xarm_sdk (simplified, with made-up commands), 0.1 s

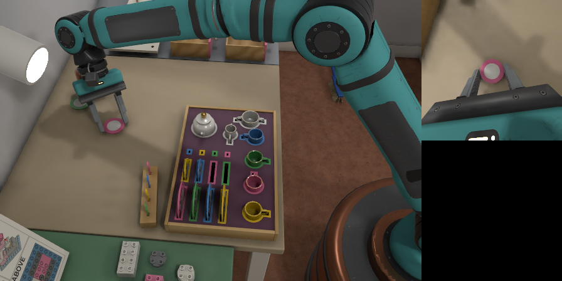R 886 -119 16, -27 38 -88, 81 59 0, 51. Camera 560 504 731, 8 -64 -77, -99 -12 0
arm.set_servo_cartesian([886.0, -118.8, 15.7, 179.8, -27.9, 126.0])
arm.set_gripper_position(395)

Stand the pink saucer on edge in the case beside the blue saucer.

arm.set_servo_cartesian([883.4, -117.3, 21.6, 179.8, -27.5, 126.3])
arm.set_gripper_position(347)
